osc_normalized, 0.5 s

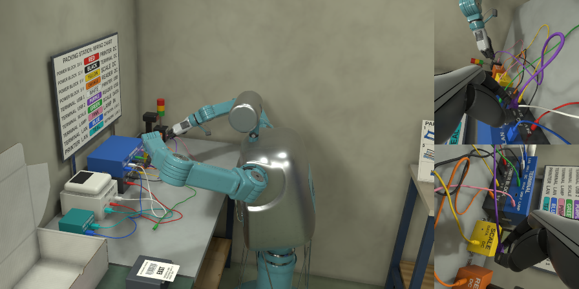R 580 -309 138, 63 -43 -65, 58 81 2, 4, tips 15 33 124, 15 60 126, 7 45 63. L 577 46 154, 47 -15 -87, 11 99 -11, 4, tips 16 -33 124, 16 -60 126, 7 -45 63. Base. Camera -2 1637 974, 16 -90 -40, -98 -19 4

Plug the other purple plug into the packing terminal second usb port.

[0.149, -0.515, -0.229, 0.009, 0.002, 0.506, 1.00, 0.000, 0.000, 0.000, 0.000, 0.000, 0.000, 0.000, 0.000, 0.000, 0.182, -0.639, -0.022, -0.072, 0.018, -0.016, 1.00, 0.000, 0.000, 0.000, 0.000, 0.000, 0.000, 0.000, 0.000, 0.000, 0.000, 0.000, 0.000]
